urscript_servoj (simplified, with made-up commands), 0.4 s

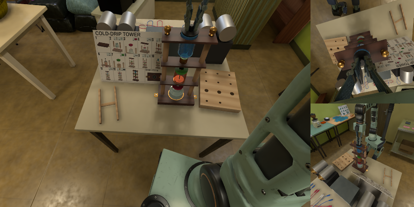R joints -25 8 -1 85 -1 79 8, 465 188 438, 13 4 -99, -27 96 0, 15. Torso joints 316. Base. Camera -16 156 696, 49 16 -86, 32 -95 0
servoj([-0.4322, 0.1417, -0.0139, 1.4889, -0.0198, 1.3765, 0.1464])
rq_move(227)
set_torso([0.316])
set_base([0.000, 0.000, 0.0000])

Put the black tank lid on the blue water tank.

servoj([-0.4329, 0.1405, -0.0127, 1.5038, -0.0206, 1.3629, 0.1486])
rq_move(255)
